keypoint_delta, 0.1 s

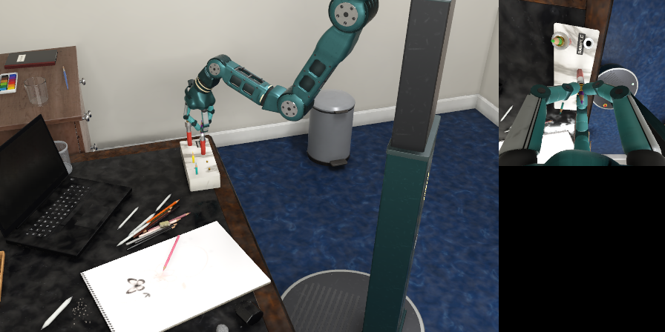R -166 994 1718, 1 100 7, 99 0 -15, 5, tips 0 -12 149, 9 5 148, -9 5 148. Base. Camera 1145, -1 56 83, 100 1 0

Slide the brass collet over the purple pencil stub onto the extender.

R500503500504500499496500501t500516491i481489486m519489486 B500500500
